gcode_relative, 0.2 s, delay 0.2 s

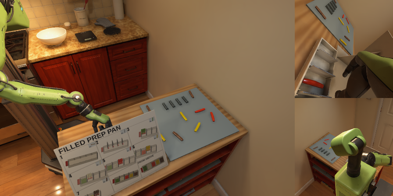R 303 -572 108, -15 -41 -90, 94 -34 -1, 24, tips 15 20 125, 15 73 125, 7 44 74, -10 40 66. Base. Camera 293 -1113 830, 30 65 -69, 90 -44 -1

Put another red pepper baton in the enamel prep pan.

G91 G1 X-0.5 Y-0.6 Z3.8 A-0.2 B-0.7 C-7.5 S23.4
